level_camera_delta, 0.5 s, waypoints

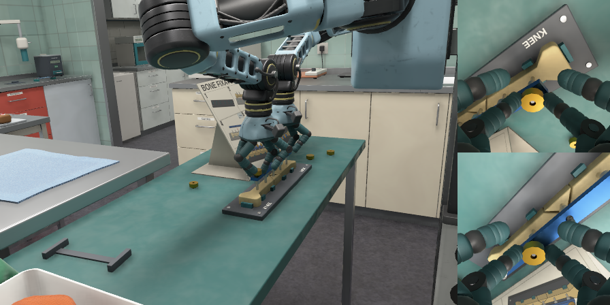R 126 304 978, 0 100 0, -95 0 -31, 37, tips 19 -26 111, 19 26 111, -19 18 130, -19 -17 130. L 57 304 846, 0 100 0, -90 0 -44, 36, tips 19 26 110, 19 -26 110, -19 -18 130, -19 16 130. Base. Camera 1239, -2 29 96, 100 5 0

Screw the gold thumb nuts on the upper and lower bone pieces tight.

R483499504500613500501t500500500i500500500m500483494r500517494 L482500501500613500500t500499500i500499500m500518493r500483493
